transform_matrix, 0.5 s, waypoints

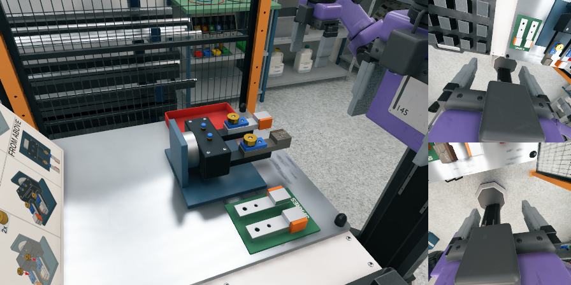R 378 -190 235, 0 0 -100, 0 -100 0, 94. L 554 197 307, 0 0 -100, 0 -100 0, 94. Base. Camera 870 394 502, -32 -73 -61, -93 36 5
right matrix: 1.000 0.002 0.000 0.378 0.002 -1.000 -0.002 -0.190 0.000 0.002 -1.000 0.235; gripper: 0.094
left matrix: 1.000 0.001 0.000 0.554 0.001 -1.000 -0.002 0.197 0.000 0.002 -1.000 0.307; gripper: 0.094
base: 0.000 0.000 0.000

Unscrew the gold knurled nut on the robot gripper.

right matrix: 1.000 0.002 0.001 0.378 0.002 -1.000 0.001 -0.192 0.001 -0.001 -1.000 0.235
left matrix: 1.000 0.000 0.000 0.554 0.000 -1.000 0.000 0.194 0.000 0.000 -1.000 0.308
base: 0.008 -0.001 -0.096
